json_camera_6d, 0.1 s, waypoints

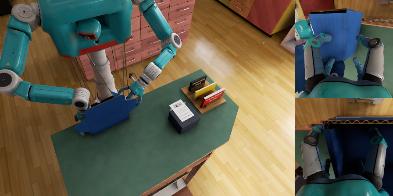R -304 132 1012, -8 62 78, 96 26 -11, 122, tips 0 -67 123, 68 0 123, 0 68 123, -67 0 124. L -110 18 1016, -63 69 37, 7 -42 90, 80, tips 0 46 123, 47 0 123, 0 -47 123, -47 0 123. Base. Camera 918, 1 -59 -81
{"right": {"position": [-0.304, 0.132, 1.012], "rotation": [0.270, -0.743, 0.613, 0.959, 0.261, -0.108], "gripper": 0.122, "thumb": [0.000, -0.067, 0.123], "index": [0.068, 0.000, 0.123], "middle": [0.000, 0.068, 0.123], "ring": [-0.067, 0.000, 0.124]}, "left": {"position": [-0.110, 0.018, 1.016], "rotation": [-0.777, -0.591, -0.218, 0.069, -0.424, 0.903], "gripper": 0.080, "thumb": [0.000, 0.046, 0.123], "index": [0.047, 0.000, 0.123], "middle": [0.000, -0.047, 0.123], "ring": [-0.047, 0.000, 0.123]}, "base": [0.000, 0.000, 0.000]}

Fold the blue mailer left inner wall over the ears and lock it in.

{"right": {"position": [-0.306, 0.137, 1.022], "rotation": [0.274, -0.719, 0.638, 0.956, 0.275, -0.100], "gripper": 0.120, "thumb": [0.000, -0.068, 0.122], "index": [0.064, 0.000, 0.125], "middle": [0.000, 0.066, 0.123], "ring": [-0.068, 0.000, 0.123]}, "left": {"position": [-0.119, 0.031, 1.022], "rotation": [-0.778, -0.589, -0.219, 0.069, -0.426, 0.902], "gripper": 0.080, "thumb": [0.000, 0.047, 0.124], "index": [0.047, 0.000, 0.123], "middle": [0.000, -0.047, 0.123], "ring": [-0.047, 0.000, 0.123]}, "base": [0.000, 0.000, 0.000]}
